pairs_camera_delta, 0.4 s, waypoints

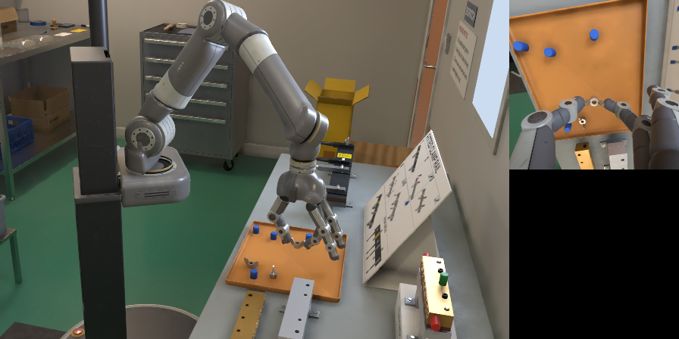R 103 164 1335, -3 93 37, 92 17 -36, 32, tips 0 -29 175, 30 99 175, 0 27 177, -30 99 175. Base. Camera 730, 5 -92 -38

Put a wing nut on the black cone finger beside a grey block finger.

position x=+50 y=-93 z=+107 rotation rx=-3.8 ry=+25.6 rz=-6.2 grip=-15 thumb thumb_x=+0 thumb_y=+25 thumb_z=-9 index index_x=+0 index_y=+0 index_z=+0 middle middle_x=+0 middle_y=-37 middle_z=-16 ring ring_x=+0 ring_y=+0 ring_z=+0 | base forward=+0 left=+0 turn_left=+0.0
